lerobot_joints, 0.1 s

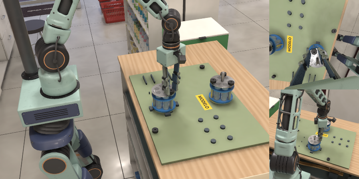R joints -10 24 -20 116 12 42 48, 454 -49 133, 0 0 -100, -90 -43 0, 30. Torso joints 438. Base. Camera 148 -1032 832, 13 82 -56, 98 -20 -7
{"j1.pos": -10.3, "j2.pos": 23.8, "j3.pos": -19.9, "j4.pos": 115.8, "j5.pos": 11.7, "j6.pos": 42.4, "j7.pos": 47.9, "grip.pos": 22, "t1.pos": 438.3, "forward.pos": 0.0, "left.pos": 0.0, "turn_left.pos": 0.0}

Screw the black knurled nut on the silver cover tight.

{"j1.pos": -5.0, "j2.pos": 23.0, "j3.pos": -13.6, "j4.pos": 115.8, "j5.pos": 7.6, "j6.pos": 42.1, "j7.pos": 23.9, "grip.pos": 22, "t1.pos": 438.3, "forward.pos": -0.1, "left.pos": 0.1, "turn_left.pos": 0.0}
